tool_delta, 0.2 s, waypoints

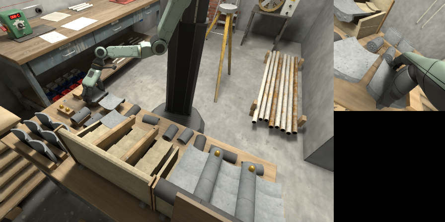R -418 739 827, -4 100 -8, -47 -9 -88, 107, tips 19 -8 149, 31 118 150, 8 118 150, -13 49 78. Base. Camera 788, 2 72 69, 100 -3 0

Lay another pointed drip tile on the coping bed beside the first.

R500500496500501500484t500526503i499488502m500487500r500500496
